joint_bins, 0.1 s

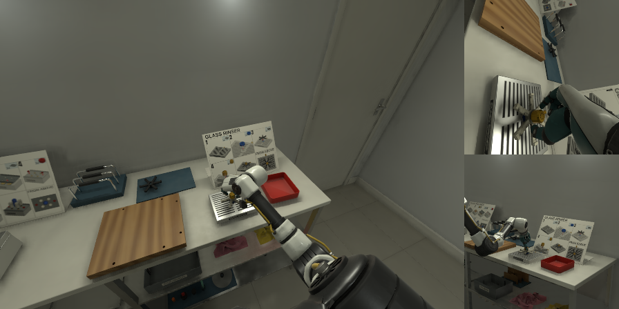R joints 9 29 102 35 -68 -36, 503 -370 79, 20 -26 -95, 81 59 1, 23, tips 15 20 124, 15 74 126, 6 43 74, -10 40 65, -21 39 59. Torso joints 447. Base. Head -36 36. Camera 62 -56 705, 66 -47 -59, -58 -81 0

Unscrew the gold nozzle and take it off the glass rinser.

132 120 124 106 122 169 61 128 128 128 128 128 128 128 128 128 128 128 128 128 128 128 128 128 128 128 128 128
